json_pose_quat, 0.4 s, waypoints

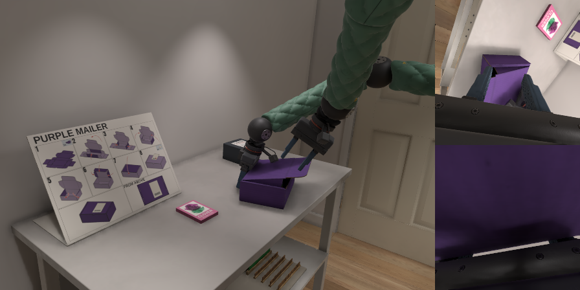R 961 5 836, 23 5 -97, -21 98 0, 90. L 735 136 1007, 49 6 -87, 85 18 49, 50. Base. Camera 430 1050 1347, 50 -81 -31, -84 -54 4
{"right": {"position": [0.961, 0.005, 0.836], "rotation": [0.115, -0.102, 0.988, 0.014], "gripper": 0.090}, "left": {"position": [0.735, 0.136, 1.007], "rotation": [0.175, 0.613, 0.748, 0.184], "gripper": 0.050}, "base": [0.000, 0.000, 0.000]}

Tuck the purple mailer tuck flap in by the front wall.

{"right": {"position": [0.962, 0.004, 0.833], "rotation": [0.121, -0.102, 0.987, 0.014]}, "left": {"position": [0.733, 0.097, 1.010], "rotation": [0.074, 0.838, 0.518, 0.154], "gripper": 0.060}}
